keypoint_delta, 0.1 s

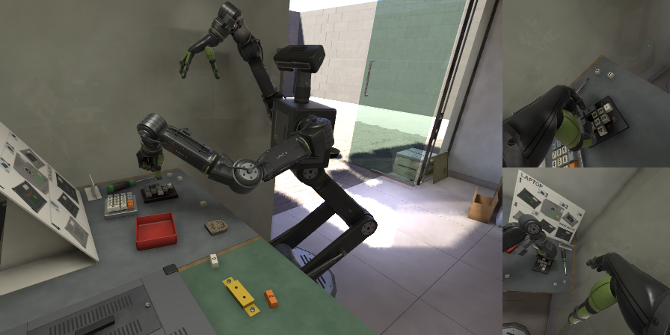R -176 56 1009, 0 100 0, -98 0 -22, 96, tips 15 -12 123, 21 106 124, 4 106 125, -13 107 122, -28 104 102. L -303 383 849, 0 100 -1, 46 -1 -89, 14, tips 17 -26 107, 17 -68 108, 7 -44 74, -10 -40 66, -22 -39 60. Base. Camera 456, 2 37 93, 100 -4 0

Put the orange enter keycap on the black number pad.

R499500506501499499501499499 L500499504499500500499500500t500500500i499501500m500500500l500500500 B502510511
